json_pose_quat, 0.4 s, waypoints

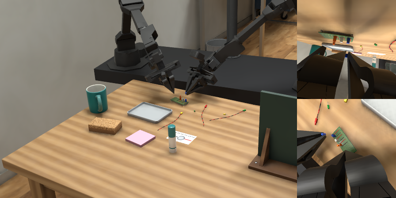R 401 -49 43, -1 42 -91, 71 -64 -30, 0. L 402 19 50, 78 -38 -50, 47 88 6, 5. Camera 1861 679 791, -78 -45 -43, -47 88 -7
{"right": {"position": [0.401, -0.049, 0.043], "rotation": [0.198, -0.901, -0.377, -0.079], "gripper": 0.000}, "left": {"position": [0.402, 0.019, 0.050], "rotation": [0.490, 0.224, 0.837, -0.095], "gripper": 0.005}}

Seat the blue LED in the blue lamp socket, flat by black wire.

{"right": {"position": [0.403, -0.047, 0.043], "rotation": [0.201, -0.902, -0.373, -0.081]}, "left": {"position": [0.402, 0.017, 0.051], "rotation": [0.491, 0.229, 0.835, -0.099], "gripper": 0.000}}
